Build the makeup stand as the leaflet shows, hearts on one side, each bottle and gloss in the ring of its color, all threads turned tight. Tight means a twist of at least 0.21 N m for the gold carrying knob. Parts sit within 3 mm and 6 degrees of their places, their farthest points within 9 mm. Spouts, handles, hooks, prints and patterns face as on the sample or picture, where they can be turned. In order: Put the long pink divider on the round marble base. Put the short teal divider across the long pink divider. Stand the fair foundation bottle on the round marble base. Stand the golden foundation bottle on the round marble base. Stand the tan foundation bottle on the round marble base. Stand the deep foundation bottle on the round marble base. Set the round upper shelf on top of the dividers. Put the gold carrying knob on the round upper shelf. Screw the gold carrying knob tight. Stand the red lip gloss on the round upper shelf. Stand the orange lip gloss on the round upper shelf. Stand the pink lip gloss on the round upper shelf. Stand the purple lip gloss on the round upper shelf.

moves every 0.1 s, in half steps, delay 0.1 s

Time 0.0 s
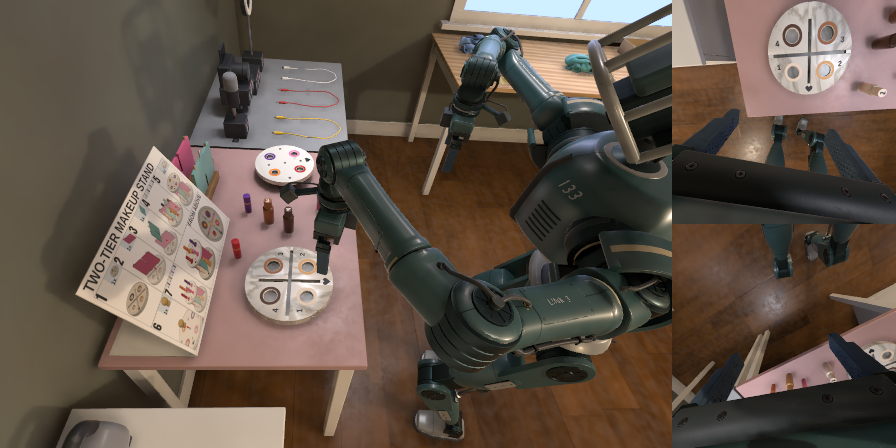C548 R579636436500600499473499404110e614593501 L505644363501600501527499596110e542593298

hold
R500494500 L500494500
R500480500e500482500 L500480500e500482500
R500464500e500464500 L500464500e500464500
R500452500e500454500 L500452500e500454500
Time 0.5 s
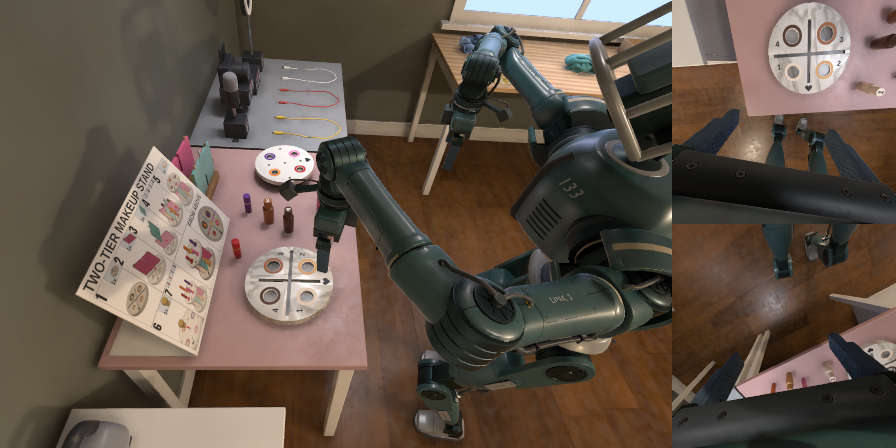C548 R579633436500600499473499404110e614592501 L505641363501600501527499596110e542592298

R500452500e500454500 L500452500e500454500
R500460500e500456500 L500458500e500456500
R500472500e500466500 L500472500e500466500
R500490500
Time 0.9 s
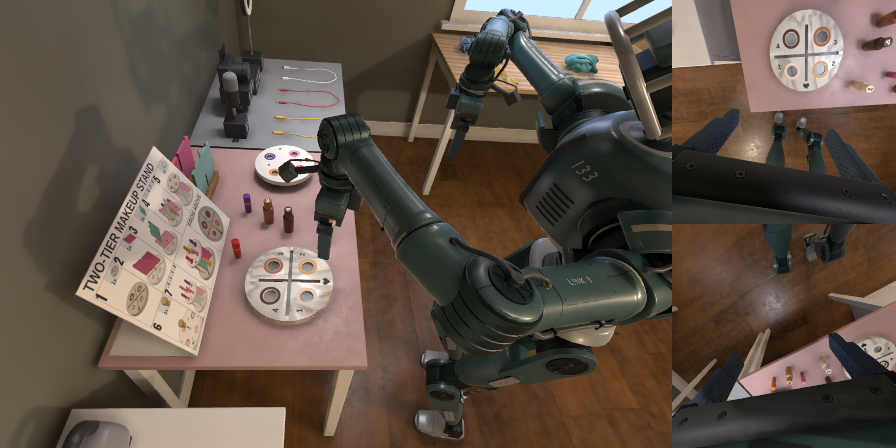C548 R579623436500600499473499404110e614582501 L505631363501600501527499596110e542582298

hold
hold
hold
hold
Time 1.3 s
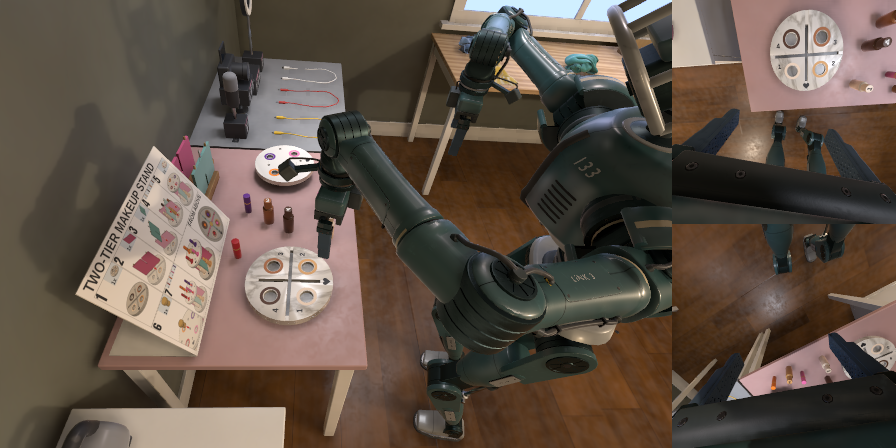C548 R579623436500600499473499404110e614580501 L505631363501600500527499596110e542580298

B500500501
B500498505
B501495512
B502492519
B502489526
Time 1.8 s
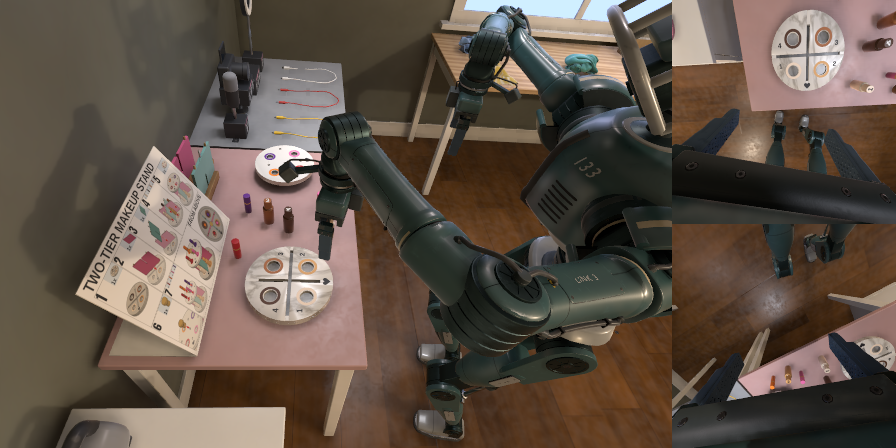C548 R579623436500600499474499403110e612580501 L505631362501600501526499597110e544580297

B503487533
B504484539
B504481545
B505479552
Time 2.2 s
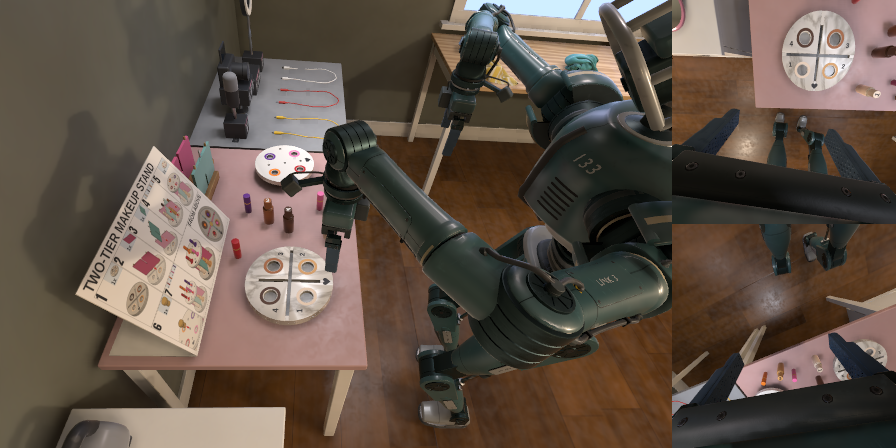C548 R573623435500600499484499401110e601580504 L507631354501600501516499599110e551580294

B506477558
B506475562
B506473566
B507471571
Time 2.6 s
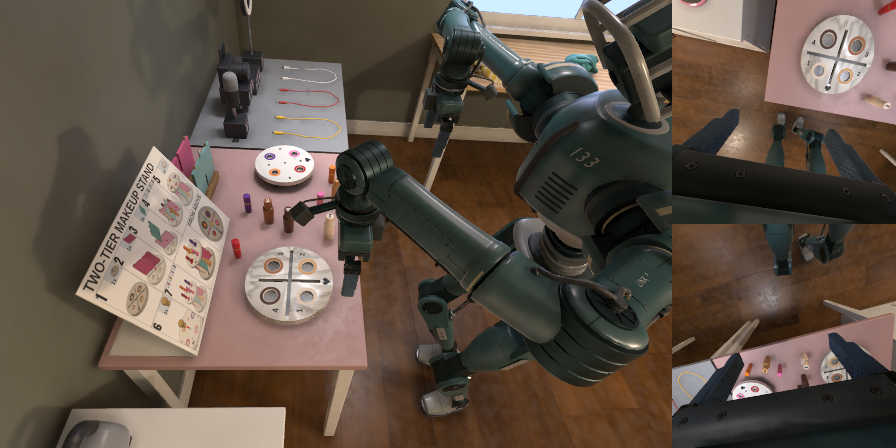C548 R564623433500600499500499400110e580580505 L512631342500600501500499600110e566580290

B508470575
B508469579
B509467582
B509466584
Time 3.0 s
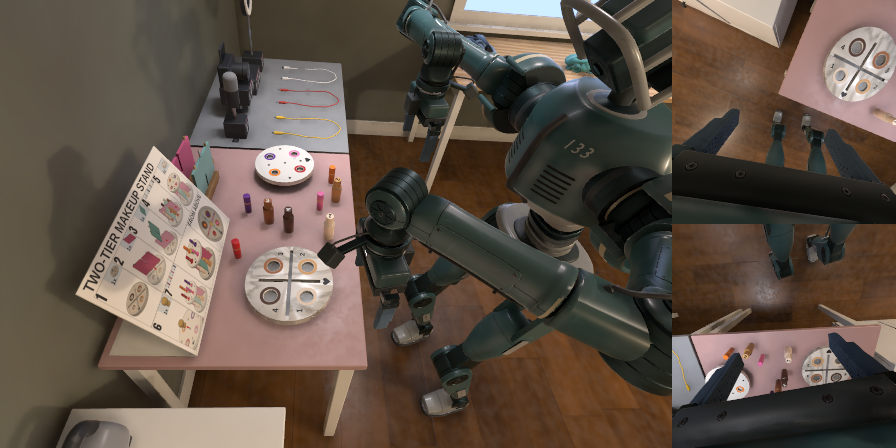C548 R552623428500600499522499402110e552580502 L522631328500600501478499598110e586580289

B509467583
B509466586
B509465586
B509465586
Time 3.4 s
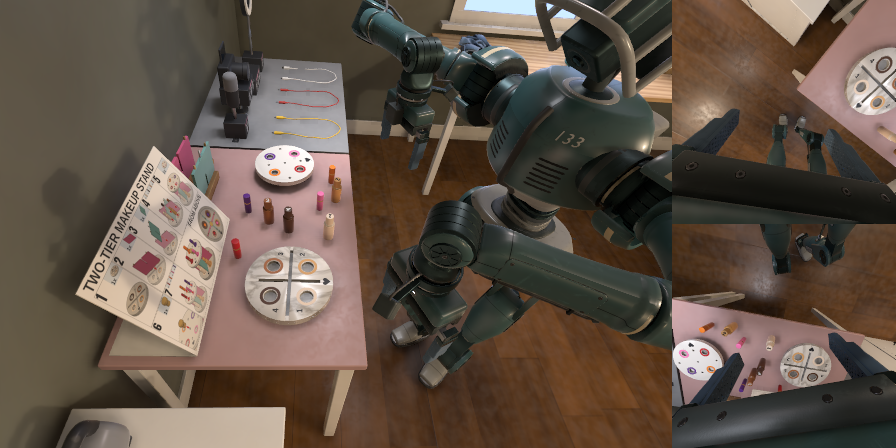C548 R541623419500600499546499411110e523580490 L537631315500600501454499589110e608580292

B509467583
B509467582
B509467582
B508468579
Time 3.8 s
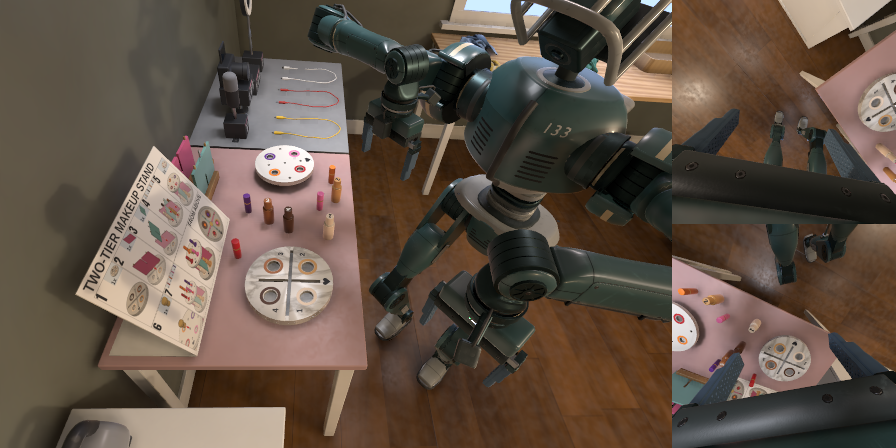C548 R533623409501600499564499423110e497580472 L552631306500600501436499577110e629580302

B508470576
B508471573
B507473567
B506475562
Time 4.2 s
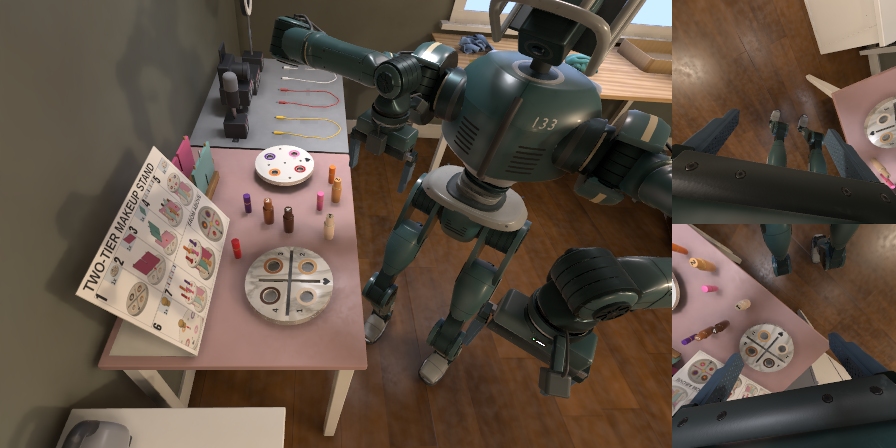C548 R527623395501600500582499443110e478580450 L572631301500600501418499557110e645580314

B505477558
B505479552
B504481547
B504483540
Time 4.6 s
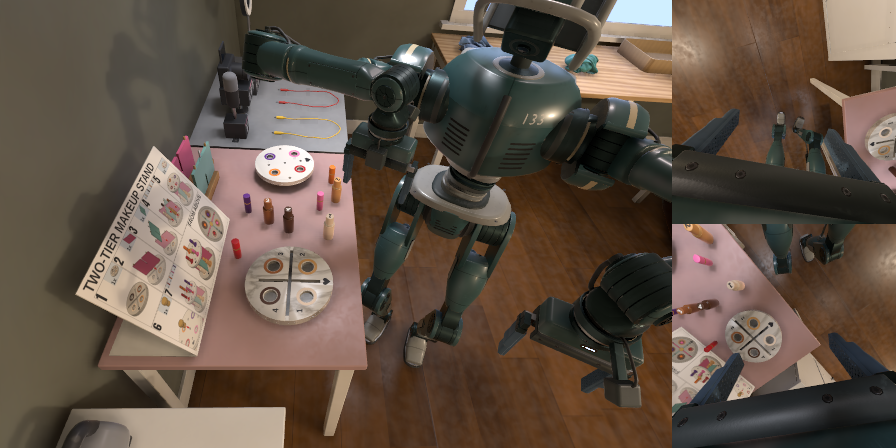C548 R525623385501600500591499458110e467580431 L585631300499600501409499542110e656580326

B503486534
B502489527
B502492520
B501495513
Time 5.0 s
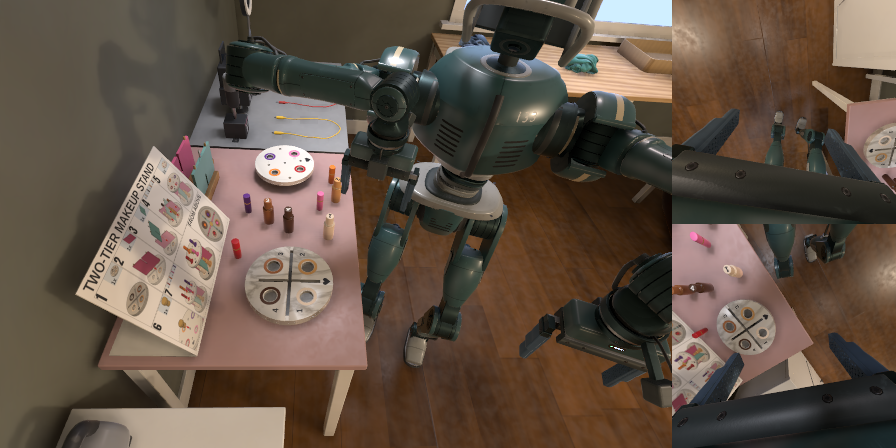C548 R525623379501600500595499467110e462580418 L593631301499600501405499533110e661580335

hold
hold
hold
hold
